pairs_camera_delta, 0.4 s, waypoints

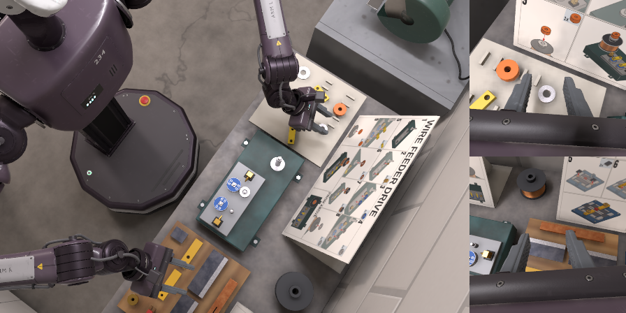R -117 284 1149, 69 37 63, -30 93 -22, 47. L 253 -94 1385, 70 34 63, -26 94 -21, 42. Base. Camera 1401, 0 -23 -97

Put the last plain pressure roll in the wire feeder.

L: position x=-2 y=+11 z=+46 rotation rx=-0.4 ry=-0.2 rz=-0.1 | base forward=+0 left=+0 turn_left=+0.0
